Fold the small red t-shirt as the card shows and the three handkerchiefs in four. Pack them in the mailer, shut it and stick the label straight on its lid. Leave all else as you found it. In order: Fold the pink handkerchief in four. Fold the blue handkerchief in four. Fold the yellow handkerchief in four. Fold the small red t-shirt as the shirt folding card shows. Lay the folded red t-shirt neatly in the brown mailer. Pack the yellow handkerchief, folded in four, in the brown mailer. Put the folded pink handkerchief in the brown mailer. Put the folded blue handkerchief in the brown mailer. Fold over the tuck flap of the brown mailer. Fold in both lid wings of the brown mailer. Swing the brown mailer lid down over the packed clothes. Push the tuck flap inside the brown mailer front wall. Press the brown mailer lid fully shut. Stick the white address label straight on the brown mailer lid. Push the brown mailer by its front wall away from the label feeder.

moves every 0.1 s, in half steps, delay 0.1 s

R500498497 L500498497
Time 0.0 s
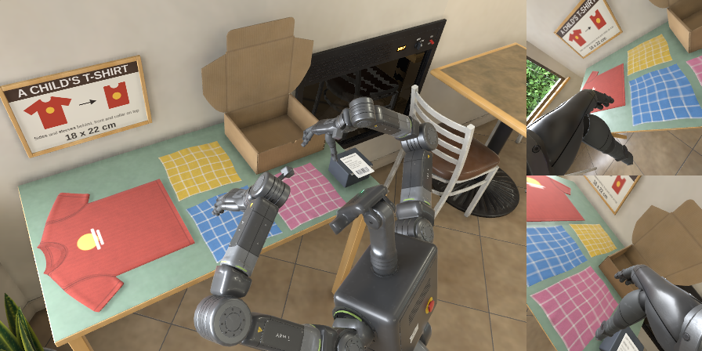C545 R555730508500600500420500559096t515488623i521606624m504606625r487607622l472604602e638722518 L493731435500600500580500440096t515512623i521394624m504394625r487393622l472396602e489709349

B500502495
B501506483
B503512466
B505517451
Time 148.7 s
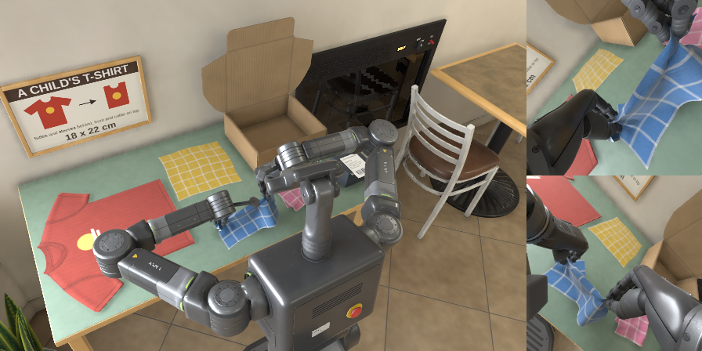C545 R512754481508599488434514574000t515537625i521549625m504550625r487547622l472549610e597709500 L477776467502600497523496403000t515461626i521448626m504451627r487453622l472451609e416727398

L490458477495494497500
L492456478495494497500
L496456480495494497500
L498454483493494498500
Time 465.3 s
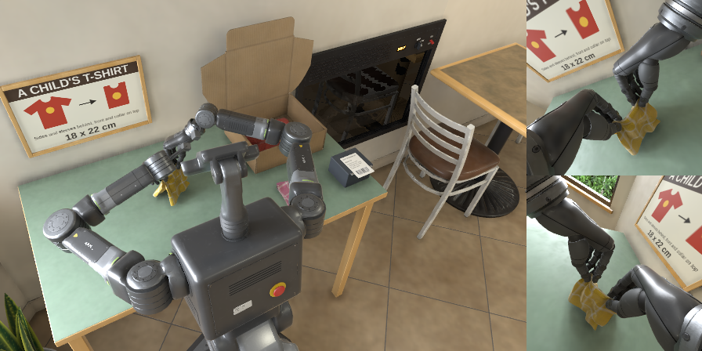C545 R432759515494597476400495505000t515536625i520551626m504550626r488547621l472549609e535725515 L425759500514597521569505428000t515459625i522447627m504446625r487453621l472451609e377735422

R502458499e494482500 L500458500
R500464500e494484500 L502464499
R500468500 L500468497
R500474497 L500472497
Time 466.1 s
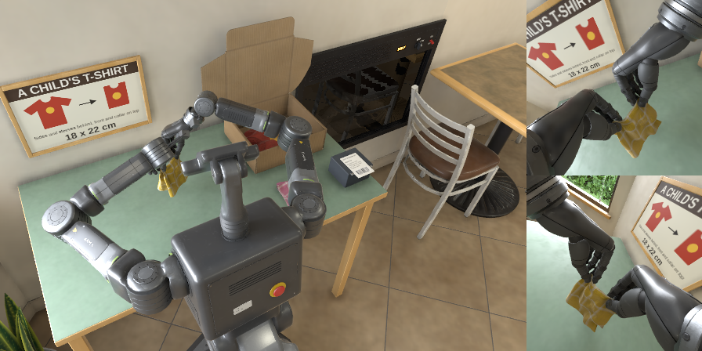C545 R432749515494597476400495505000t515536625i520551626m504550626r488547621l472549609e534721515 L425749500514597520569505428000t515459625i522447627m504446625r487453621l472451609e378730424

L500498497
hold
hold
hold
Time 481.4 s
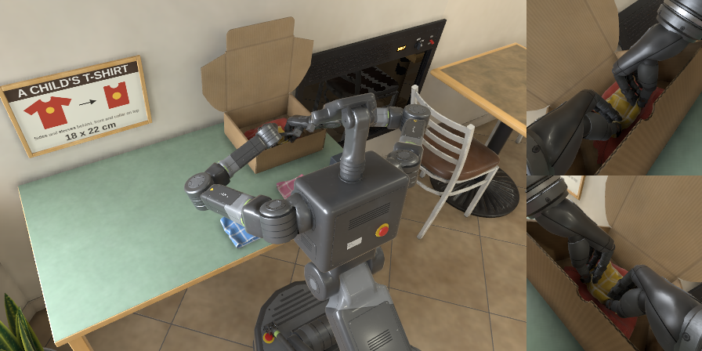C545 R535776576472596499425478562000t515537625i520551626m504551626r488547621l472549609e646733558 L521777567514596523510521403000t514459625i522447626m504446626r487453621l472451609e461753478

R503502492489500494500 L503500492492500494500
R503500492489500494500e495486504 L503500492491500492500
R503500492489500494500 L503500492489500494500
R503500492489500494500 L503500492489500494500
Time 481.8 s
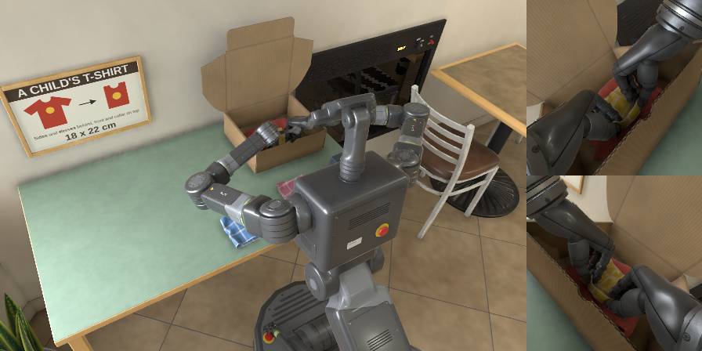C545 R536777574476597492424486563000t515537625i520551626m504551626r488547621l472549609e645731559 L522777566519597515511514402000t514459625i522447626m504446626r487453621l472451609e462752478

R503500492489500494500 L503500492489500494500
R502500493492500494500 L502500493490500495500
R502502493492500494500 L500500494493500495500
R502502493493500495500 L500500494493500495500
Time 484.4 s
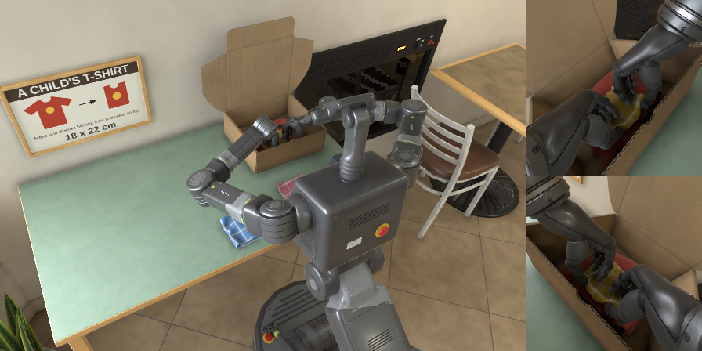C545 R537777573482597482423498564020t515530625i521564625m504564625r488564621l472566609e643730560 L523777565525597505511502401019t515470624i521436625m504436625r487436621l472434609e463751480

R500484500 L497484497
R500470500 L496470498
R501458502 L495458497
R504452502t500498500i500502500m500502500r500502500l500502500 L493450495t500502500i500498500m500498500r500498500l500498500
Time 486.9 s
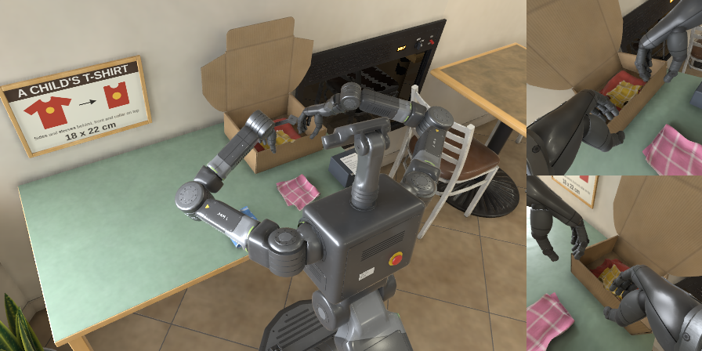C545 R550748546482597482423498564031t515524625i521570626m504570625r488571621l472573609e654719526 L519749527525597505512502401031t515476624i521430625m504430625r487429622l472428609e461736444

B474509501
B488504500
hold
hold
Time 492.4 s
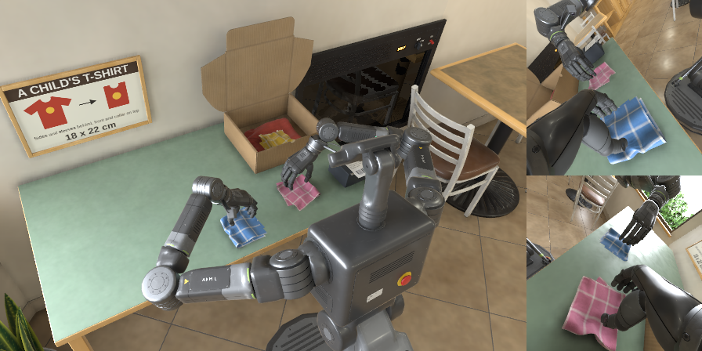C545 R542776513498600499416498446056t515511625i521582626m504583625r487583621l472586609e638734524 L493776470501600501418502443057t515489624i521418625m504417625r487416622l472414609e448748387

R510532499 L507532499500502500500
R510530499 L507530499500502500500
R509524498 L506526498500502500500
R509520498 L504520499500502500500
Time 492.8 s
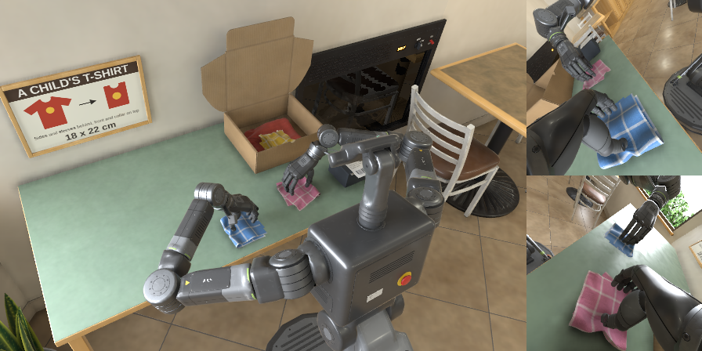C545 R544783513498600499416498446056t515511625i521582626m504583625r487583621l472586609e640737523 L495783470502600501417502445057t515489624i521418625m504417625r487416622l472414609e449750386

R504512499 L504510499
L503502500
hold
hold
hold
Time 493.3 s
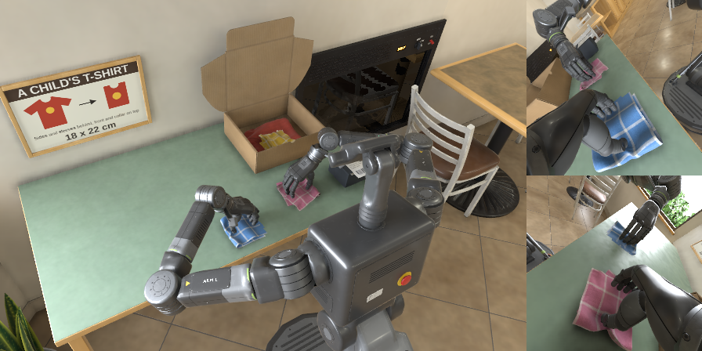C545 R544785513498600499416498446056t515511625i521582626m504583625r487583621l472586609e641738523 L495785470502600501416502445057t515489624i521418625m504417625r487416622l472414609e449751387

R502498499 L502500499
R502500499
R502502499 L502502499
R502504499 L502502499
hold
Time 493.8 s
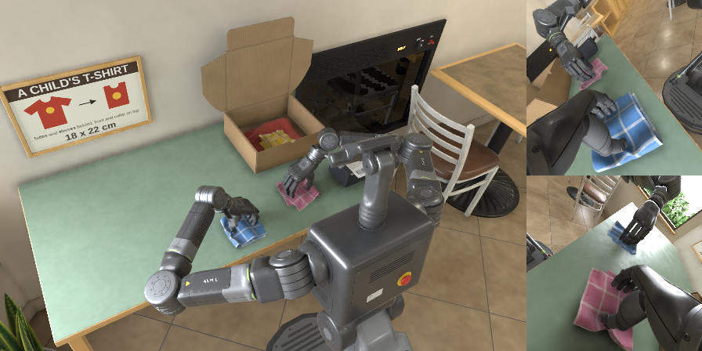C545 R544786513498600499416498446056t515511625i521582626m504583625r487583621l472586609e641739522 L495785470502600501416502445057t515489624i521418625m504417625r487416622l472414609e449751386

hold
hold
R502498499500504500500 L500500500500498500500
R500500500500510500500 L500502500500492500500
R498502501500514500500 L498502501500486500500
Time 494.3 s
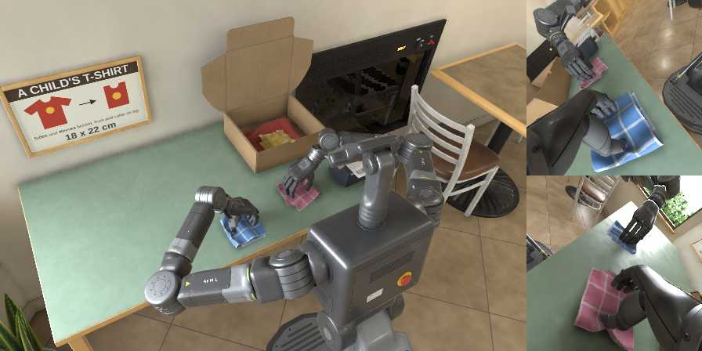C545 R544786513498600499414498448057t515511625i521582626m504583625r487583621l472586609e641738522 L495786470502600501418502443057t515489624i521418625m504417625r487416622l472414609e449751386

R500502500500516500500 L497502503500484500500
R497502500500518500500t501499500 L497504503500482500500
R497502500500520500500i499501499 L496502501500480500500t501501500
R497502500500522500500 L494502502500478500500
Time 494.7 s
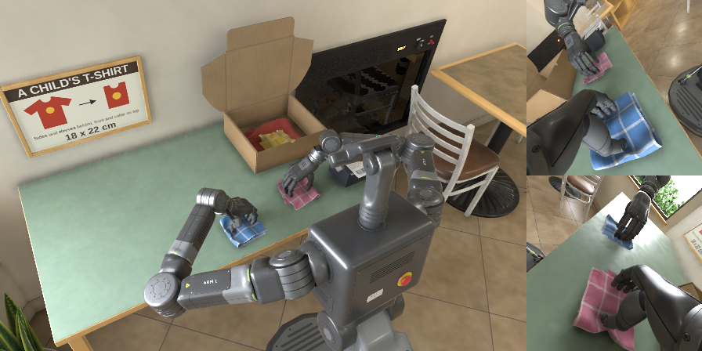C545 R544786513498600500408498460057t514510624i521582626m504583625r487583621l472586609e642738522 L494786471502600501426502433057t514489624i521418625m504417625r487416622l472414609e449751384

R498502501500524500500t501500500m500501500 L495502504500476500500
R496502501500526500500 L495502504500476500500
R496502501500526500500t502501500 L495502504500474500500i500499500
R496502501498528501500 L495502504500472500500t502501501
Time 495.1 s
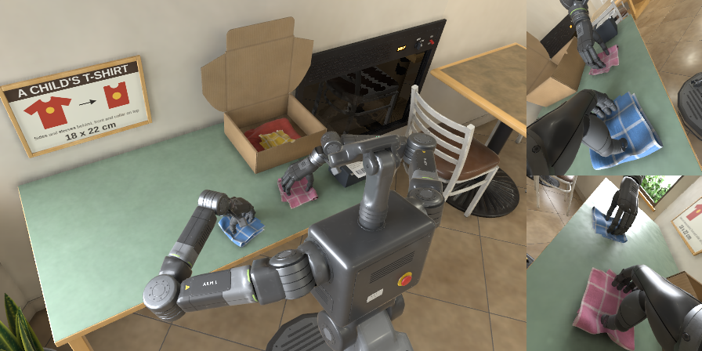C545 R542786514499600500403499477058t514510624i520583625m504583625r487583621l472586609e643737522 L493786472501600502439502421057t514489624i521417625m504417625r487416622l472414609e449750382

R497502503498530501500 L494502502500472500500
R497502500500530500500 L493502504500472500500
R497502500500530500500t501502500 L494502505500470500500
R496502501500532500500 L494502505500468500500
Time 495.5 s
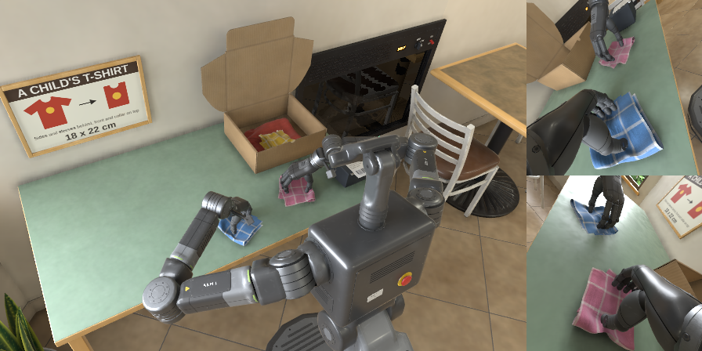C545 R542786515498600500400498499058t515510624i520583625m504583625r487583621l472586609e644737522 L491786473501600501457502410058t515490625i521417625m504417625r487416622l472414609e449750381

R496502501500534500500 L495502504500468500500
R494504500500534500500 L494502505500468500500t501500500
R494502502500532500500 L495502507500468500500t501498500i500502500m500501500r500505500l501505500
R494502502500532500500 L495502507500468500500t500493500i500504500m500502500r500506500l501506500
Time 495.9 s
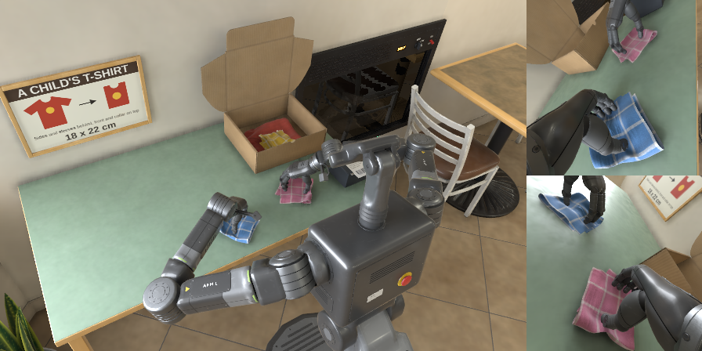C545 R540786515499600500403499523058t515511624i520583625m504583625r487583621l472586609e642739522 L490786475500600501479501402058t515490625i521417625m504417625r487417622l472416609e449751382

R494504502500534500500 L494502505500468500500t501490499i500506500m500503500
R496502501500534500500 L494502505500470500500m500503500r500504500l500503500
R496502501500532500500m500500501 L494502505500470500500t500495499i500504500m500504500r500505500l500504500
R496502501501530502500 L494502505500470500500i500503500m500504500r500506500l500506500
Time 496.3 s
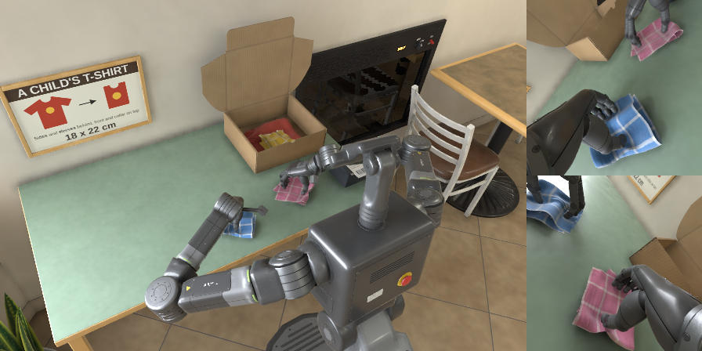C545 R539786516499600500411499545057t515511624i520583625m504583625r487583621l472586609e639741522 L489786476500600501501501400044t515482624i521423625m504422625r487424622l473422609e450754384

R496504501500530500500 L494502505500470500500l500505500
R496504501500530500500m499501500 L494502505500470500500m500502500r500504500l500504500
R496502501500530500500 L494502505498472501500i500501500m500502500
R496502501500528500500 L494502505498472501500l500502500
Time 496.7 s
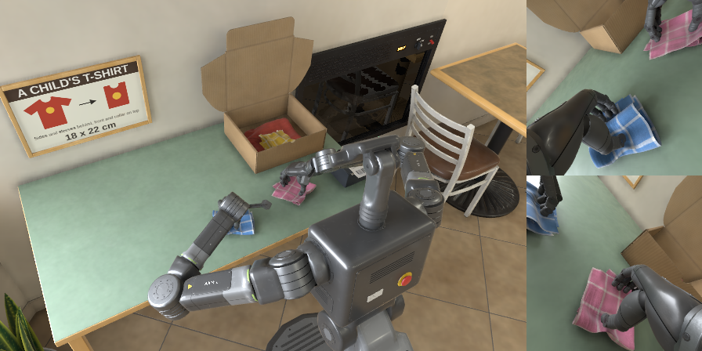C545 R538786517499600501423498564057t515511624i520583625m504583625r487583621l472586609e634743523 L487786477500600502522502402041t515481624i521426625m504425625r487429622l473427609e451756387

R496504501500526500500 L497502505498474501500r500501500
R497502503500526500500t502501501 L495502504500476500500r500501500
R498502501502524499500 L495502504500478500500l500501500
R497504500502522499500m501500500 L495502504498480501500r500501500
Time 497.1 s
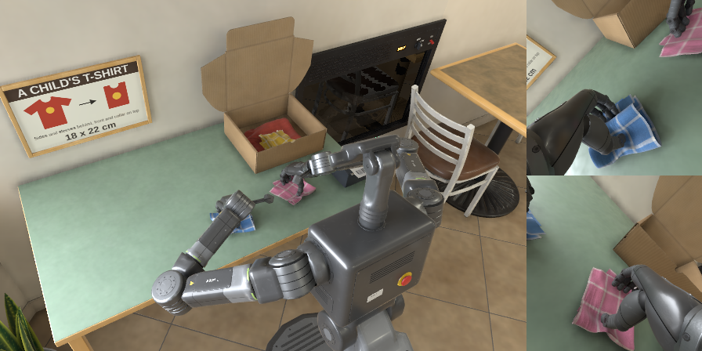C545 R537786517499600501436498577057t515511625i520583625m503583625r487583621l472586609e629744523 L486786479500600502539502408040t515481624i521427625m504426625r487431622l473429609e452759392

R497504500500520500500 L497502503498480501500
R497504500500518500500 L497502503500482500500
R497502500500516500500t502501500 L497502503500484500500
R499502498500512500500 L498502501498488501500
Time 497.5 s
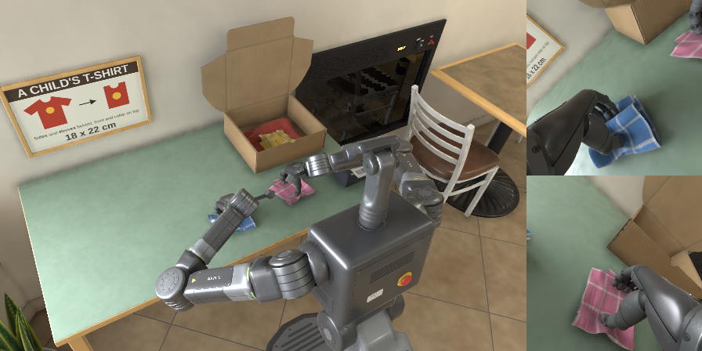C545 R536786518499600501446499584058t515511625i520583625m504583625r487583621l472586609e624745523 L485786479499600502551502414040t515481624i521427625m504426625r487431622l473429609e454761395

hold
R502502499t501500499
hold
Rm499500500
L500502500t501501500i500499500r500499500l500499500
L498502501t500504501i500495501m500495501r500493500l500494501
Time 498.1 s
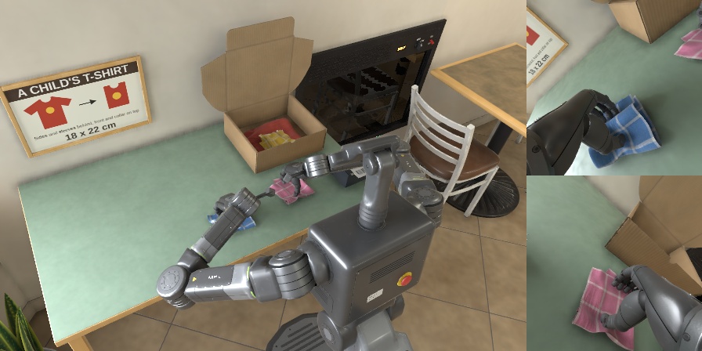C545 R536786518499600501449499586058t516511624i520583625m504583625r487583621l472586609e624746523 L485786480499600502553502415040t515481624i521427625m504426625r487431622l473429609e454761396

L498502501t500504501i500494501m500494501r500490500l500491500
R502498499 L498502501t500509500i500488500m500489500r501487500l501487500
R502496499 Lt501509500i500489500m500490500r500489500
R502492499 L500504500t501509500i500490499m500491500r500493500
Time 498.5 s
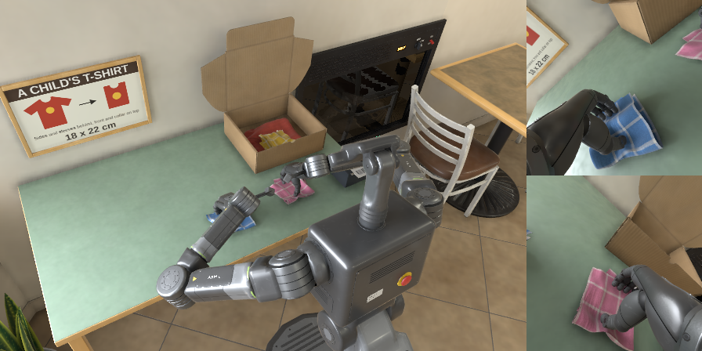C545 R536786518499600501449499586057t516511624i520583625m503583625r487583621l472586609e624746523 L485786480499600501553502415054t514487624i521418626m504418625r488419622l473417610e454761397

R502492499t499500500m501500500 Lt501507500m500494500l499497499
R502494499 Li499496499
Li500501500
Lt501504500i500503501l500499500
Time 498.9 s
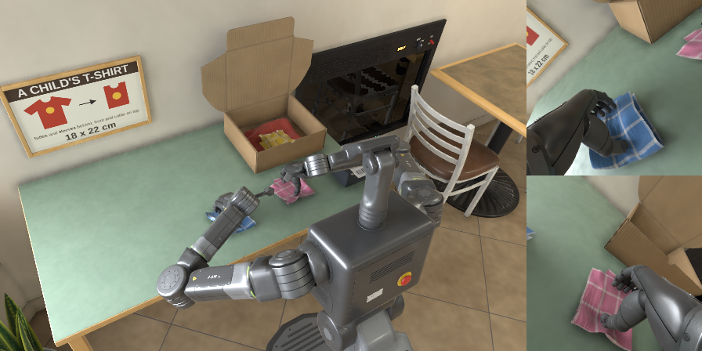C545 R536785518499600501449499586058t515511624i520583625m504583625r487583621l472586609e624745523 L484786481499600501553502415066t515492624i521411625m504412625r487414622l472413609e454761397

Lm500499500
Lm499500500
Lt500499500r500502500l500503500
Lt500491500i500504500m500502500r500503500l500504500
Lt501485500i500507500m501504500r500503500
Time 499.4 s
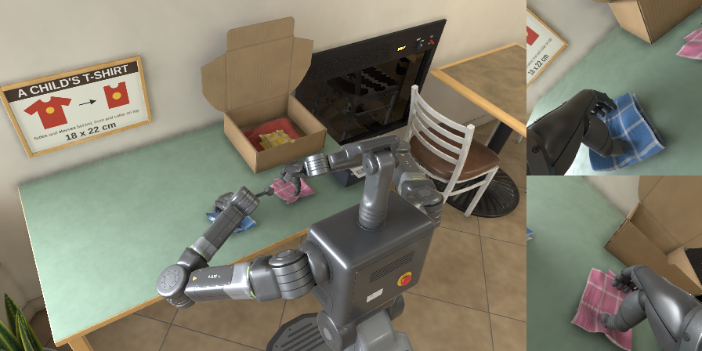C545 R536785518499600501449499586058t515511624i520583625m504583625r487583621l472586609e624745523 L484786481499600501553502415064t515492624i521414626m503412625r487416622l472415609e454761397

R502498499 Lt501483499i500508500m501504500r500502500
R502492499500498500500 L502494499t501490499m500504500r500504500l500503500
R502484499500496503500i501499501 L502486499t500495499i500504499m500504500r500506500l500505500
R504476499500496503500 L502476499t500501500i500501499r500503500l500503500
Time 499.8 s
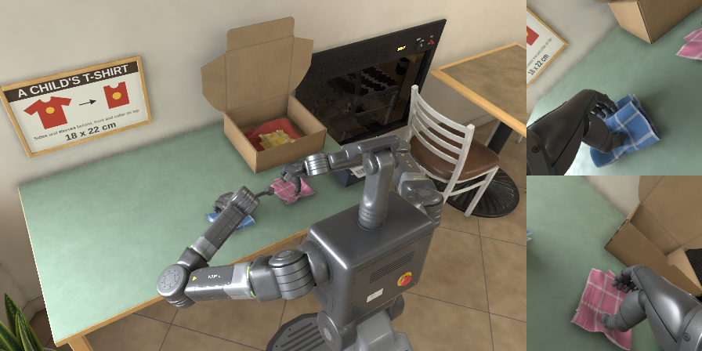C545 R536783517499600501447499585058t515511624i521583625m504583625r487583621l472586609e624745523 L484785480499600501553501415043t516478623i521422625m504417625r487421622l472419609e454761397

R506472498498494504500t500501500m500499500l500499500 L503470497t500505501i500499500m500502500l501500500
R507472496498492504500 L503468497t500512501i500493500m500497500r500493500l501496500
R509474498498492504500i500499500r500499500 L502468499t500507500i500499500m500501500r500498500l500498500
R510474499497492505500 L503470500502502499500t500507500i500496500m500498500r500496500l500496500
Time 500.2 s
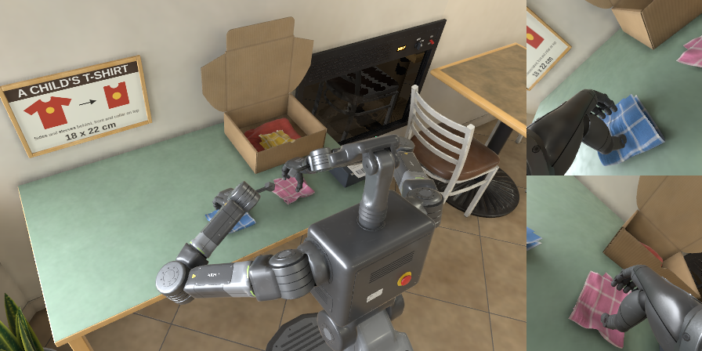C545 R537778517496600500443498582056t515511624i521582626m504582625r487583621l472584609e627742524 L485779480499600501553502415054t515487624i521418625m504418625r487418622l473417609e453759399

R513478499497490505500t500502501m500498500r500498500l500499500 L504474502502506496500t500502500i500499500m500500501r500499500l500498500
R520480499495486507500t500504501i500499500m500499500 L517474507505512493500t500502500m500499500
R526480499495484510500t500501500e556488494 L532474515506516492500t500499500i500502500m500501500r500501500l500501500
R533482501494482511500t500503500i500498500m500499500r500499500l500499500 L549474523505518490500
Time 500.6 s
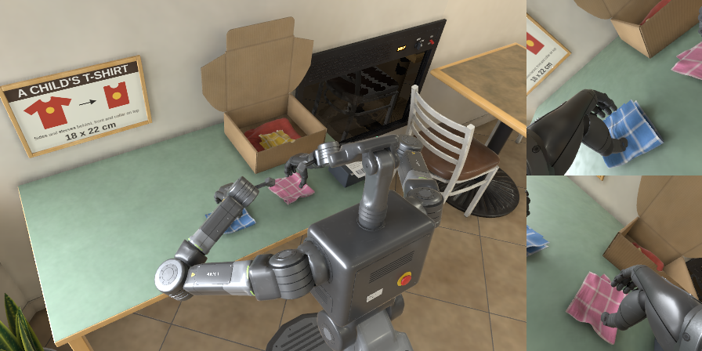C545 R541774517491599496436497577052t515514625i521581626m504581625r487581621l472583609e636740523 L488773482503600504546502411056t515489624i521418625m504418625r487417622l473415609e453757401

R537484503494482511500t499500500i500499500 L563476530505518490500t500498500m500502500r500502500l500502500
R538486501492482509500t500502500i500499500r500498500l500498500 L573480532506518489500t500496500i500501500m500501500r500502500
R535488501492482509500t500508499i500496499m500497499l500498500 L576482535506518489500t500499500i500501500m500501500r500501500
R527492498494484508500t500501500i500499500m499500500 L570488532505518490500t500498500i500502500m500501500r500502500l500502500e521506548
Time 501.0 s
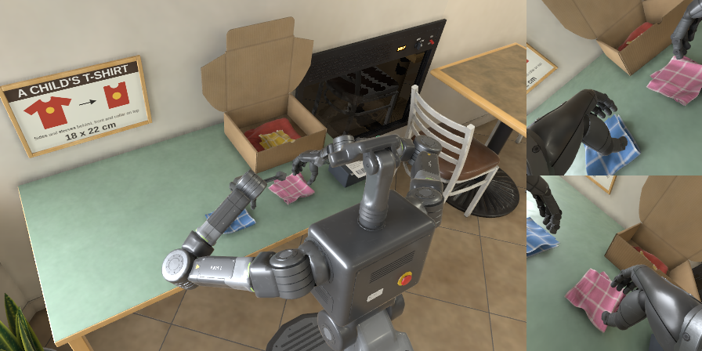C545 R548771517485598489426496567048t515517624i521579626m504580625r487579621l472581609e651739519 L503769489512599507534503406052t515486624i521419625m504419625r487419622l473417609e457759412

R519496494495486507500t500505500i500496500m500498500r500499500 L562494528506516492500t500493500i500505500m500503500r500502500e519506540
R512498492497492505500t500497500i499500500 L555498524505512493500t499500500i500500501m499500500
R506500492497496503500t500498500i500499500m500498500r500499500l500499500 L552500521503508495500t500495500i500503500m500502500r500501500l500501500
R506500492 L550502520502506496500t500502500i500500499r500501500
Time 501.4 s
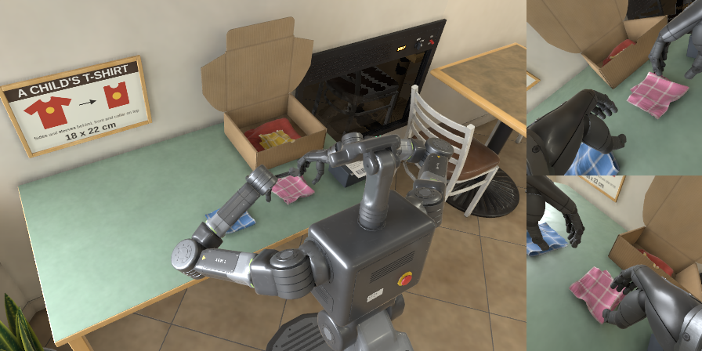C545 R551771516482597485422495562045t515517624i521577625m504578625r488579621l472581609e657739517 L516769495517598508525504403047t515483624i521422626m504420625r487421622l473419609e462761421

R506500492500498500500r500499500 L547504520502506496500t500501500i500501500r500501500l500501500
R505500493 L544504517503506497500m500501500
R503502495m500499500r500499500l501499500 L541506517503506497500i500501500m500501500r500501500l500501500
R503504495498498501500 L539508514502506496500i500501500
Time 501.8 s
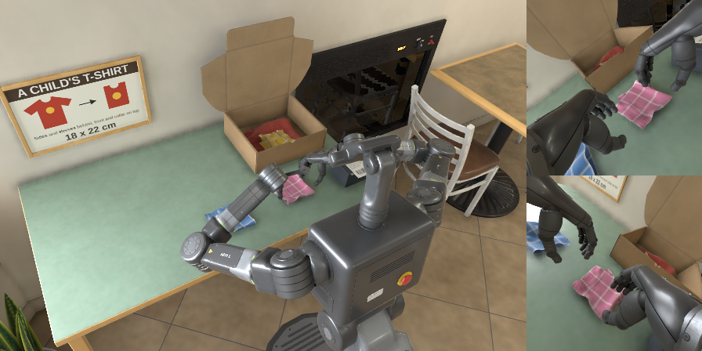C545 R552771515482597485421495561045t515517624i521577626m504577625r488578621l472580609e658739516 L525770500520598509520505402046t515484624i521423625m504422625r487422622l473420609e467763428

R502504493t500501500l500499500 L535510512t500499500m500501500r500501500l500501500
R503504495 L530510511502504499500
R502506496 L529510509503504497500i500501500m500501500r500501500l500501500
R500506497 L525510507503504497500
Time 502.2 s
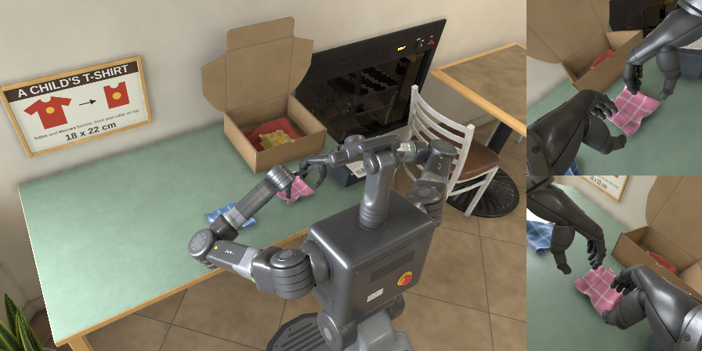C545 R552773515481597484421495561044t515517624i521577626m504576625r488577621l472579609e659739516 L533773503522597509517505402045t515483624i521423625m504423625r487423622l473421609e471765431

R499506496500498500500 L521510506502504499500
L513506502
R500500497
L499498498
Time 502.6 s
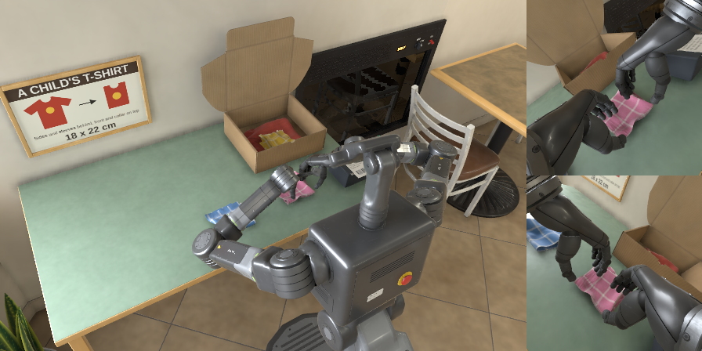C545 R552774514481597484420495560044t515517624i521577626m504576625r488577621l472579609e659740516 L536774504523597509516505401044t515483624i521424625m504424625r488423622l473421609e473766432

L499498498
hold
hold
hold
R497496497 L497498497
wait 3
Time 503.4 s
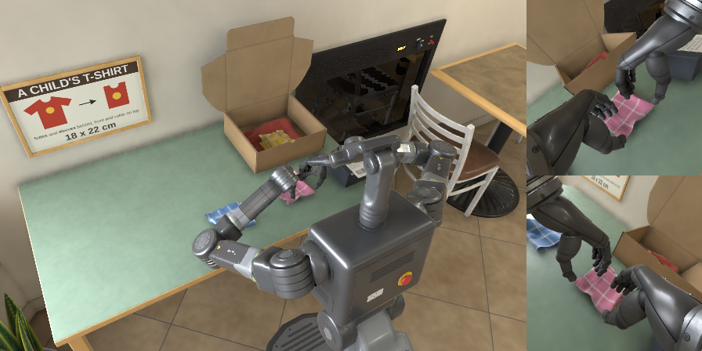C545 R552774514481597484420495560044t515517624i521577626m504576625r488577621l472579609e659740516 L535774504523597509516506401044t515483624i521424625m504424625r488423622l473421609e473766432

R500498497 Le490486501
Le474460501
Le464442502
Le462432502
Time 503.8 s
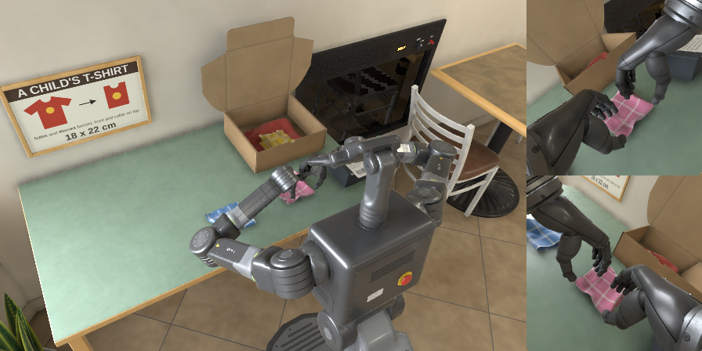C545 R552774514481597484420495560044t515517624i521577626m504576625r488577621l472579609e659740516 L535774504522597509516506401044t515483624i521424625m504424625r488423622l473421609e468759432

Le466430503
L500496497e471428504
Le476430503
Le481434503
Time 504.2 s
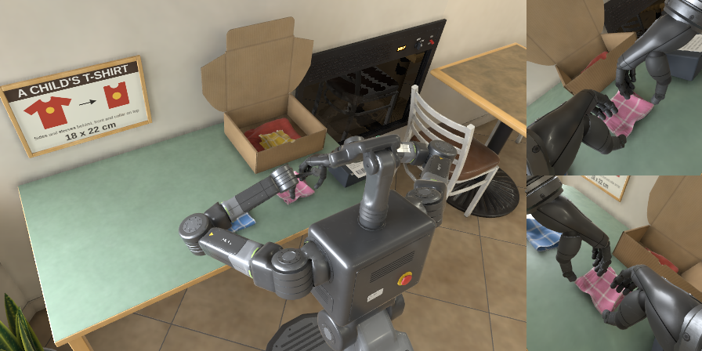C545 R552774514481597484420495560044t515517624i521577626m504576625r488577621l472579609e659740516 L535774504523597509516506401044t515483624i521424625m504424625r488423622l473421609e462744433

hold
hold
hold
R502506496501500502500t500501500i500498500m500499500r500499500l500499500 L498506494502500499500i500501500m500501500r500501500l500501500
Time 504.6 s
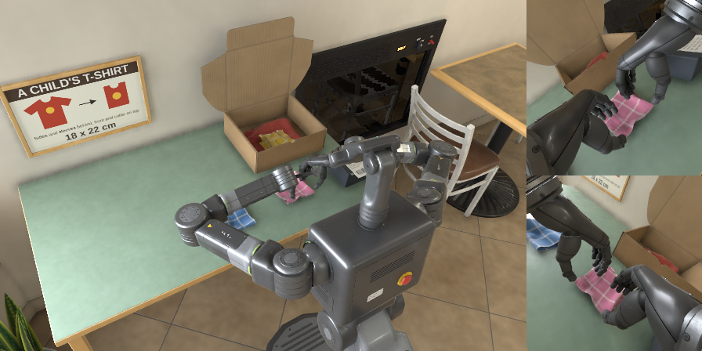C545 R552774514481597484420495560044t515517624i521577626m504576625r488577621l472579609e659740516 L535774504523597509516506401044t515483624i521424625m504424625r488423622l473421609e461740433

R503516492t500503500r500497500l500497500 L498514489t500497500i500502500r500503500l500503500
R505522490503500503500t500509499i500495499m500498500 L497522487503500500500t501491499i500505499m500502499
R506526492t500501500i500499500m500500501r500497500 L496524490506500500500t500499500i500501500m499500500e495514485
R503528495503500503500t500504500i500496500m500498500 L498528491t500496500i500503500m500502500e497514487
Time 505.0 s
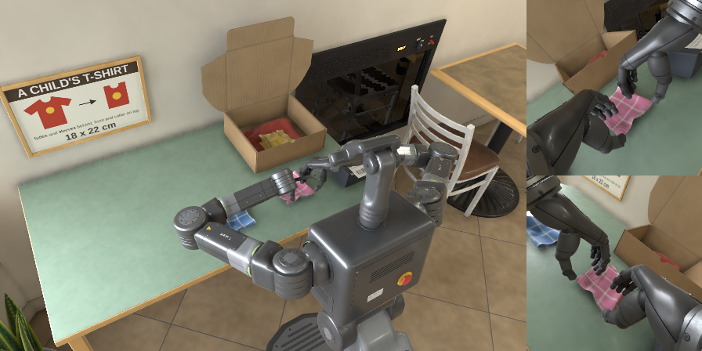C545 R553778513480597485420492560037t515523624i521573625m504575625r488575621l472576609e661742514 L535778502523597511516507401036t516478624i521427625m504425625r488426622l473424609e460743431

R502528496t500498500i500500501 L500528494t499502501i500499501m500501501
R500526497 L500524497t500497500i500501500
R500520500t500498500i500501500 L499518498t500502500i500499500m500501500
R500510497 L500510497
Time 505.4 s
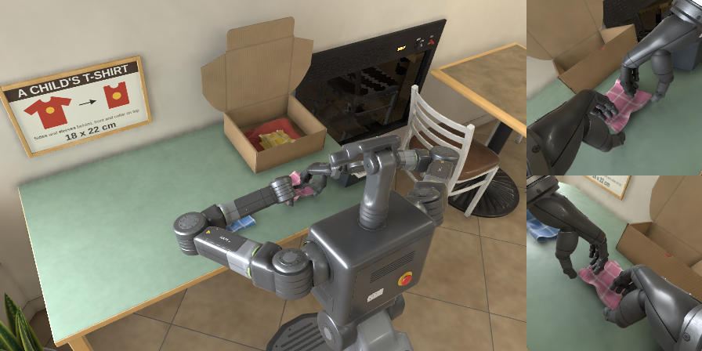C545 R553784513479597486420491560037t515521624i521573626m504574625r488573621l472576609e662744513 L535784502523597512516508402035t515478624i521428626m504426626r488426622l473424609e460746429

R500502497
L500498497
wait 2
R499498498
R499500498 L499500498
L499502498
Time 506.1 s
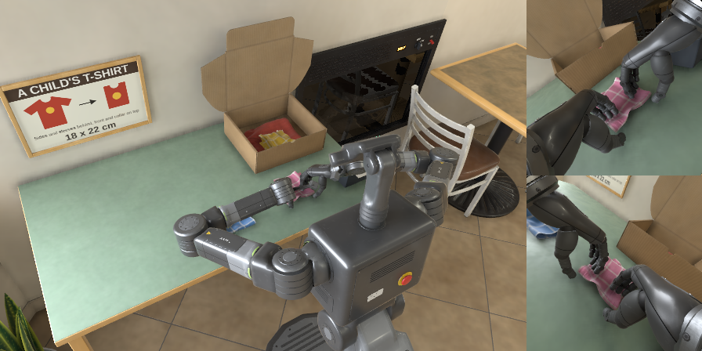C545 R553785513479597486420491560037t515521624i521573626m504573625r488573621l472576609e662745513 L535785502523597512516508402038t515480624i521427625m504427625r488426622l473424609e460746429

R499502496 L502502499
R499502496 L502502499
hold
R499500498 L500502497
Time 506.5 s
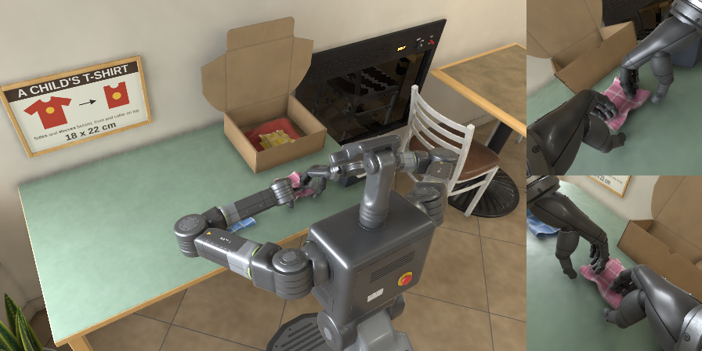C545 R553786513479597486420491560037t515521624i521573626m504573625r488573621l472576609e662745513 L535785502523597512516508402037t515480624i521427625m504427625r488426622l473424609e460747429

hold
Lr500501499
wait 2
Rt500503500i500496500m500496500r500496500l500496500 Lt500497500i500504500m500503500r500503500l500504500
R497500500i500498500m500499500r500494500l500494500 L500502500i500502500m500501500r500506501l500506500
